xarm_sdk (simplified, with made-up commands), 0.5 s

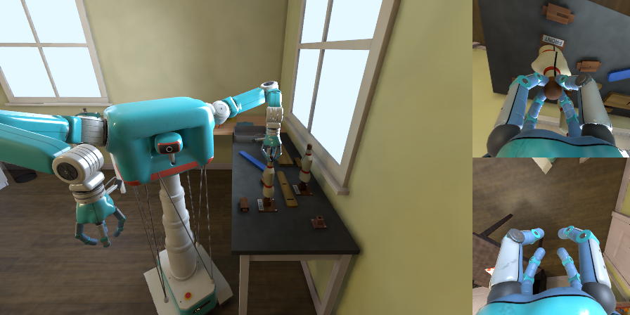R 423 -305 318, 1 -1 -100, 100 -1 1, 34, tips 0 -24 123, 24 0 123, 0 23 123, -24 0 123. L 300 404 283, 1 1 -100, -91 -42 -1, 18, tips 0 17 122, 14 0 122, 0 -14 122, -17 0 122. Base. Camera 947 -266 754, -72 52 -45, 58 81 1
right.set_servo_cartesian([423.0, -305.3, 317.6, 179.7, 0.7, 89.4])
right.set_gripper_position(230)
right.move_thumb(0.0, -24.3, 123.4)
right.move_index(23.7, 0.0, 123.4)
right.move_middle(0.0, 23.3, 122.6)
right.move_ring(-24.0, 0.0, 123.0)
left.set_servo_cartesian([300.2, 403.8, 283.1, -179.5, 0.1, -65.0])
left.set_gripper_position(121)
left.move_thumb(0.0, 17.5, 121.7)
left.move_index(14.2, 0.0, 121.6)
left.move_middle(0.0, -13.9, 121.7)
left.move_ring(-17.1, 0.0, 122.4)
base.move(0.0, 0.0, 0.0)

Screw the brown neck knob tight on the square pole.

right.set_servo_cartesian([422.5, -305.1, 317.9, 179.7, 0.7, 89.4])
right.set_gripper_position(231)
right.move_index(22.9, 0.0, 123.2)
right.move_middle(0.0, 23.0, 122.6)
right.move_ring(-23.9, 0.0, 123.0)
left.set_servo_cartesian([303.1, 403.1, 282.9, -179.6, 0.2, -58.1])
left.set_gripper_position(25)
left.move_thumb(0.0, 8.1, 117.3)
left.move_index(2.0, 0.5, 114.7)
left.move_middle(-0.5, -1.1, 115.0)
left.move_ring(-2.7, 0.5, 115.0)
base.move(-0.1, 0.0, 0.0)
